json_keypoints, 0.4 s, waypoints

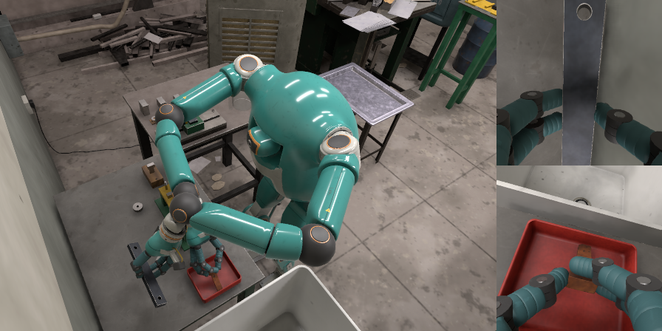R 476 226 53, 4 67 -74, 95 20 23, 10, tips 0 -17 145, 12 0 144, -12 20 146. L 646 190 162, 52 -4 -85, 86 -1 52, 21, tips 0 19 145, 12 -19 146, -12 -19 146. Base. Camera 699 645 1033, -41 -53 -74, -83 56 5
{"right": {"points": [471.3, 144.7, 141.2, 461.4, 222.7, 49.4, 490.0, 228.6, 56.1], "thumb": [0.0, -16.9, 145.3], "index": [11.5, 0.0, 143.9], "middle": [-11.5, 20.3, 146.3]}, "left": {"points": [584.1, 195.2, 264.7, 663.9, 189.9, 172.8, 628.6, 190.2, 151.4], "thumb": [0.0, 19.2, 144.7], "index": [11.5, -19.2, 146.3], "middle": [-11.5, -19.1, 146.2]}, "base": [0.0, 0.0, 0.000]}

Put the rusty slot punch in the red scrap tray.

{"right": {"points": [470.9, 149.7, 126.1, 461.4, 211.6, 22.8, 488.2, 218.0, 28.0], "thumb": [0.0, -16.9, 145.2], "index": [11.5, 0.3, 143.8], "middle": [-11.5, 20.0, 146.4]}, "left": {"points": [583.1, 195.0, 266.7, 656.7, 189.8, 171.1, 634.1, 190.0, 157.4], "thumb": [0.0, -12.9, 127.8], "index": [11.5, 9.2, 132.8], "middle": [-11.5, 9.8, 132.2]}, "base": [-0.2, -0.1, 0.000]}
